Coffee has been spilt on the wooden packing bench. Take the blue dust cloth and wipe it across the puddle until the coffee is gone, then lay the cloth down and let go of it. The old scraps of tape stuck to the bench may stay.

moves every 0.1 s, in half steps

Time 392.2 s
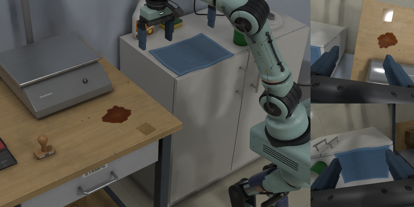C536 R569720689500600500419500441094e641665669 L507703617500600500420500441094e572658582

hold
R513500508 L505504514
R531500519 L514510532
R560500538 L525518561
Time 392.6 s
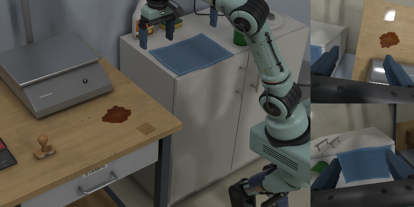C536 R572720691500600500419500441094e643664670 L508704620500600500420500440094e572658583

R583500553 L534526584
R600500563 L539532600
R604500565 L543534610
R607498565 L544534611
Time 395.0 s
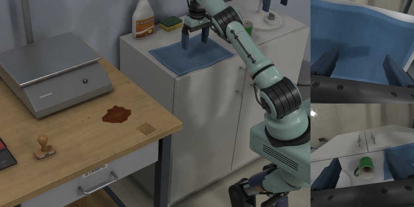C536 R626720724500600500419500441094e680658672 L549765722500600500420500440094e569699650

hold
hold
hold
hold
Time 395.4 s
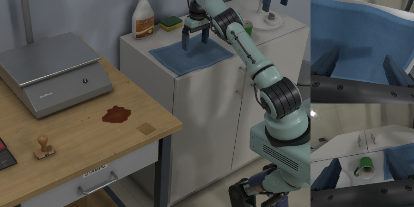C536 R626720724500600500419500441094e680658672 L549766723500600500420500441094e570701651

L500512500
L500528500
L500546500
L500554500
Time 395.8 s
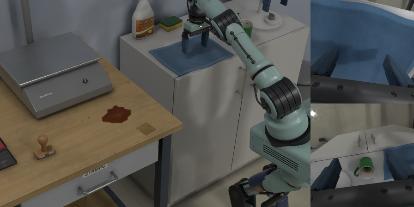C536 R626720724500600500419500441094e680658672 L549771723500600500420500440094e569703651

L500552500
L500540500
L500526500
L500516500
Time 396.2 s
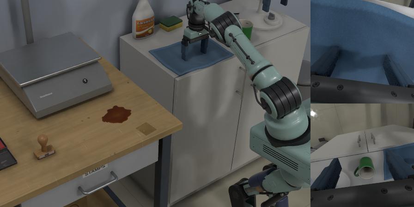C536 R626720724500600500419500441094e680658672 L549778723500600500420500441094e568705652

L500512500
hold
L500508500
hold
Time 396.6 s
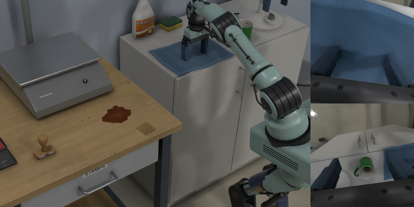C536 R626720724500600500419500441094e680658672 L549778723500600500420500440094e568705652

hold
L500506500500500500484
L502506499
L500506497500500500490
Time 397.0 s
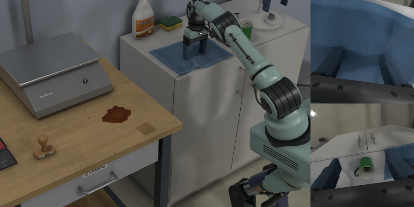C536 R626720724500600500419500441094e680658672 L549778723500600500420500440071e568705652

L502506496499500498490
L502506496499500498490
L502506496499500498490
L503506498500500500490
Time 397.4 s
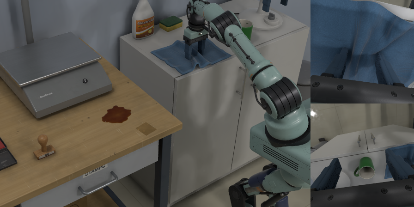C536 R626720724500600500419500441094e680658672 L549778723500600500420500440051e568704652

L502508496498500501490
L504506495498500501490
L504506495499500498490
L502506496499502498490
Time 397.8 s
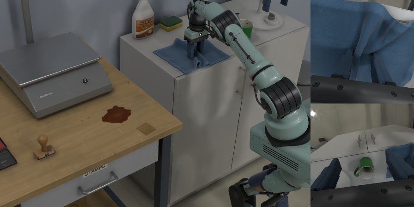C536 R626720724500600500419500441094e680658672 L550778722500600500420500440031e568703651

L502506496499502498490
L502506496500500500490
L503506498500500500490
L502506499500500500490
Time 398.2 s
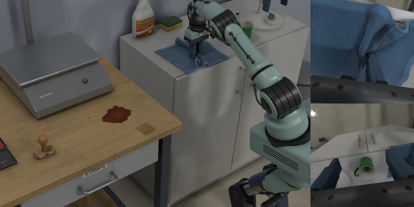C536 R626720724500600500419500441094e680658672 L550778722500600501420500441013e568703651

L502506499497500500490
L502508499497500500493
L502508499499500498494
L502508499500500500495
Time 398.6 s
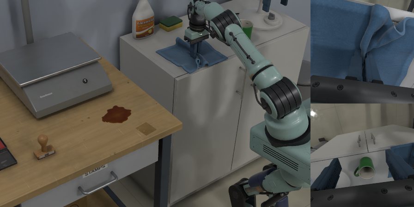C536 R626720724500600500419500441094e680658672 L550778722500600500420500440009e568703651

L502508499500500500495
hold
L500500500500500500500
L498488497
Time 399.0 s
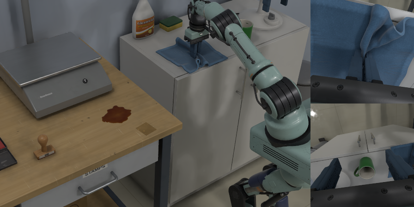C536 R626720724500600500419500441094e680658672 L550778722500600501420500440009e568703651

L497470490
L492442479497502500500
L486410468498502501500
L479394454498500504500
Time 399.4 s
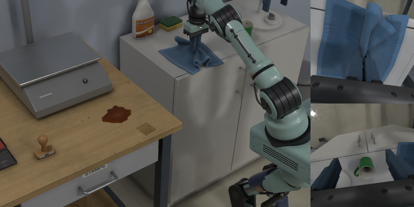C536 R626720724500600500419500441094e680658672 L548766718499600500419500441008e567697647

L472392438499500506500
L465400424498500507500
L459408416499500508500
L457416410497500510500
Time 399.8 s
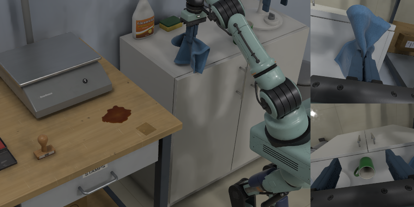C536 R626720724500600500419500441094e680658672 L542748704495600500420496441008e566681635

L457418407497500510500
L455424404497500510500
L452430401499500508500
L450442395497500510500
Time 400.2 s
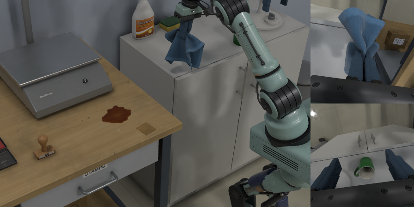C536 R626720724500600500419500441094e680658672 L534734686489599499420491441008e565670619

L450450391497500510500
L447458387497500510500
L447464387499500508500
L446472386499500508500
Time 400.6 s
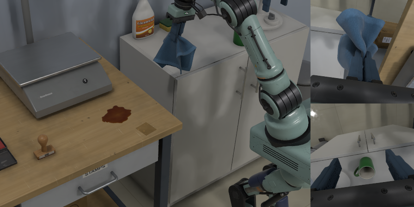C536 R626720724500600500419500441094e680658672 L525727668484599499421486441008e567662602

L447478383499500508500
L447484383499500508500
L445490381499500508500
L444498383498500507500
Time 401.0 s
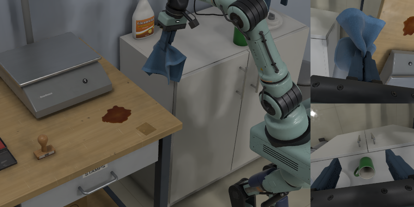C536 R626720724500600500419500441094e680658672 L514724644479598498421482441008e571658588

L445504381498500507500
L448516385498500507500
L449528386499500508500
L452544394499500508500
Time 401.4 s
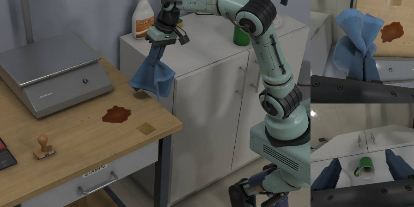C536 R626720724500600500419500441094e680658672 L504727623475597498422478441008e576656579

L456558406
L462572421499500506500
L471584437
L479592451498500504500
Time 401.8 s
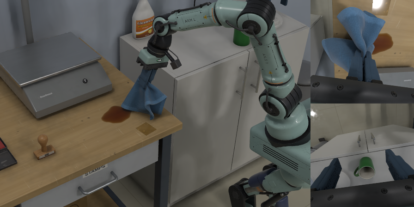C536 R626720724500600500419500441094e680658672 L498741609472596497423476441008e576657577

L484596465
L491586477
L495568486
L499542496
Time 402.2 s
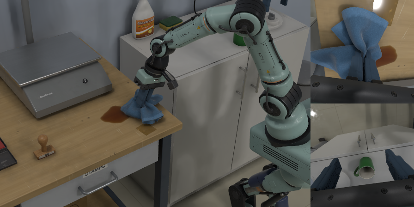C536 R626720724500600500419500441094e680658672 L496756605472596497423475441008e571658581

hold
hold
hold
L495502496
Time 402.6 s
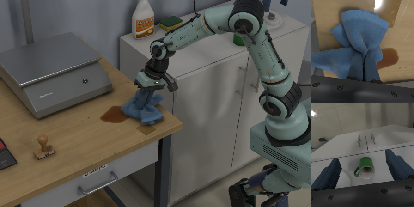C536 R626720724500600500419500441094e680658672 L496757605471596497423475441008e570659581

L474506482
L454510464
L433508450
L423502442
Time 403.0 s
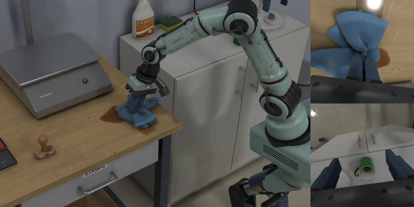C536 R626720724500600500419500441094e680658672 L488758598472596497423475441008e566661584

L417502437
L417504437
L417506437
L419504443
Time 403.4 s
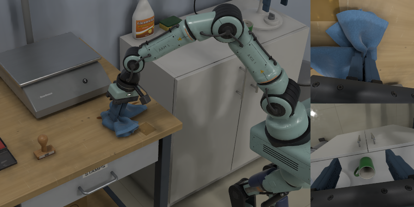C536 R626720724500600500419500441094e680658672 L475758588472596497423476441008e557667586

L419504467
L427504499
L456504537
L493504562
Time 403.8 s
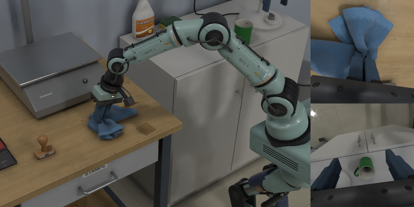C536 R626720724500600500419500441094e680658672 L462759587472596497423475441008e548675589

L535504571
L564504570
L580504565
L584504565
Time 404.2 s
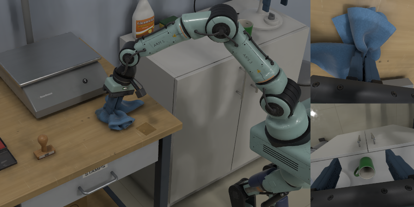C536 R626720724500600500419500441094e680658672 L473759599471596497423474441008e554669591

L586504563
L581504567
L564504567
L536504566
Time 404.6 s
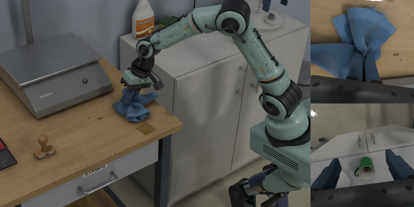C536 R626720724500600500419500441094e680658672 L485759610471596496423474441008e562664590

L490504554
L450504537
L424504501
L416504470
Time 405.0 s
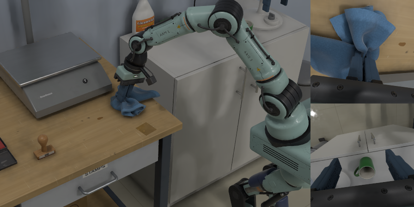C536 R626720724500600500419500441094e680658672 L477759615472596497423475441008e557667595

L414504447
L415506438
L415506438
L417504437
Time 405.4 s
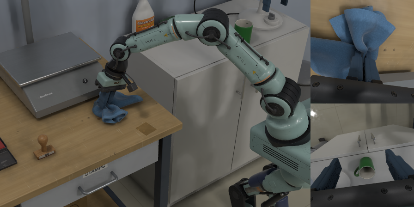C536 R626720724500600500419500441094e680658672 L464759606472596497423475441008e549675595

L422504431
L432506424
L445506414
L454506407
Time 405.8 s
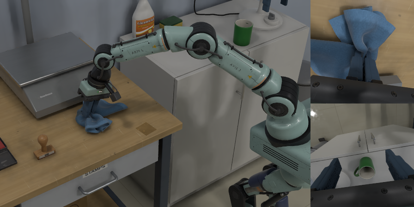C536 R626720724500600500419500441094e680658672 L450759591472596497423475441008e541685592

L461504402
L465506404
L469506414
L475506432
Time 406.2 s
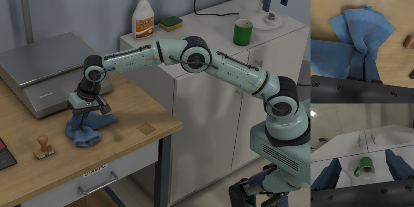C536 R626720724500600500419500441094e680658672 L445759576471596497423475441008e535693585

L485506459
hold
hold
hold
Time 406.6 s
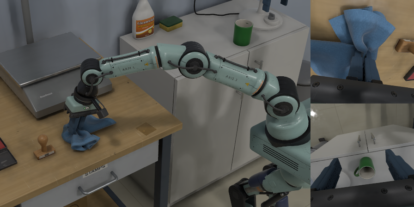C536 R626720724500600500419500441094e680658672 L443759571471596497423475441008e534696582

hold
L499498498500500500540
L500494497500500500540
L506484498500500500532
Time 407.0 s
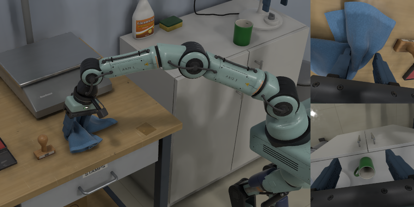C536 R626720724500600500419500441094e680658672 L443758571471596497423475441050e534696582

L517470503
L529442506
L542416507500500500540
L556400506500500500540
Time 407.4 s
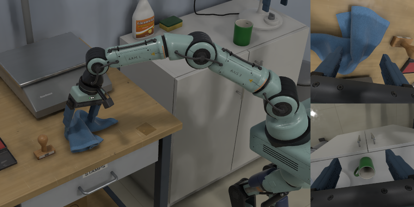C536 R626720724500600500419500441094e680658672 L449747572471596497423475442090e539687582

L564398506500500500515
L568402505
L565410507
L554430505
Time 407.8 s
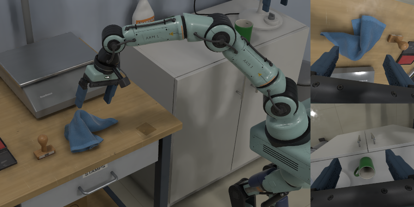C536 R626720724500600500419500441094e680658672 L461730573470596497423474442094e551672582

L537452503
L518476501
hold
hold
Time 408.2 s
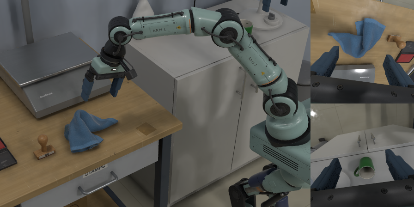C536 R626720724500600500419500441094e680658672 L464725573471596497423475441094e556668581

L500500500
hold
hold
hold
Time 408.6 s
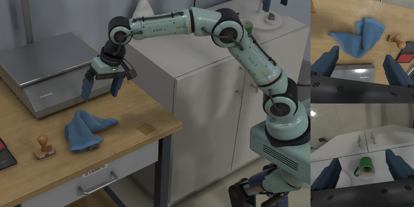C536 R626720724500600500419500441094e680658672 L464725573471596497423475441094e556668581

hold
hold
hold
hold
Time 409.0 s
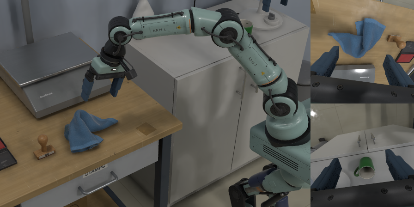C536 R626720724500600500419500441094e680658672 L464725573471596497423475441094e556668581

hold
hold
hold
hold
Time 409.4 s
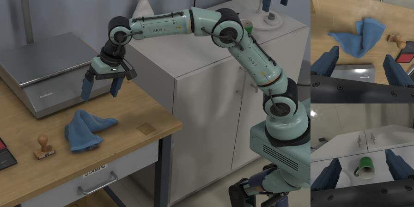C536 R626720724500600500419500441094e680658672 L464725573471596497423475441094e556668581

hold
hold
hold
hold
